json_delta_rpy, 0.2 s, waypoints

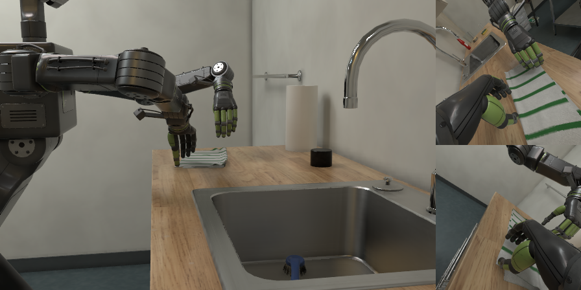R 408 34 932, 4 22 -98, 17 96 22, 46, tips 15 17 124, 21 77 125, 4 78 125, -13 78 122, -28 80 109. L 552 143 994, -1 -1 -100, 11 99 -1, 45, tips 15 -17 124, 21 -77 125, 4 -77 126, -12 -78 122, -28 -80 109. Camera 341 -1313 1174, 14 98 -15, 99 -14 -1

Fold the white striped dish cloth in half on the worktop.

{"right": {"position": {"x": -0.3, "y": 0.1, "z": 0.4}, "rotation": {"roll": -0.4, "pitch": 0.0, "yaw": -0.5}, "thumb": {"thumb_x": 0.0, "thumb_y": -0.6, "thumb_z": 0.2}, "ring": {"ring_x": 0.0, "ring_y": 0.2, "ring_z": 0.0}, "little": {"little_x": 0.1, "little_y": 0.0, "little_z": 0.0}}, "left": {"position": {"x": 0.0, "y": -0.7, "z": -0.3}, "rotation": {"roll": -0.1, "pitch": -0.2, "yaw": 0.5}, "thumb": {"thumb_x": 0.1, "thumb_y": -0.1, "thumb_z": 0.0}, "index": {"index_x": 0.0, "index_y": 0.1, "index_z": 0.0}, "middle": {"middle_x": 0.0, "middle_y": -0.1, "middle_z": 0.0}, "little": {"little_x": -0.3, "little_y": 0.6, "little_z": 0.5}}}
